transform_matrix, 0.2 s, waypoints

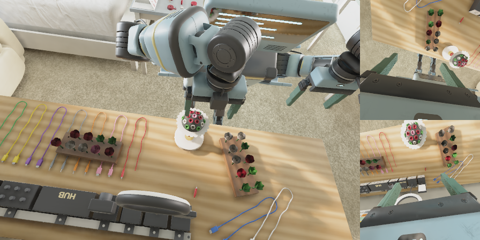R 468 -126 471, 0 0 -100, -1 100 0, 103. L 387 192 444, 0 0 -100, 0 -100 0, 110. Base. Camera 743 -220 880, -51 4 -86, -4 100 7
right matrix: -1.000 -0.005 0.001 0.468 -0.005 1.000 0.001 -0.126 -0.001 0.001 -1.000 0.471; gripper: 0.103
left matrix: 1.000 0.000 0.000 0.387 0.000 -1.000 -0.001 0.192 0.000 0.001 -1.000 0.444; gripper: 0.110
base: 0.000 0.000 0.000

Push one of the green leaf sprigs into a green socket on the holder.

right matrix: -0.999 -0.040 0.010 0.476 -0.040 0.999 0.024 -0.103 -0.011 0.023 -1.000 0.448; gripper: 0.063
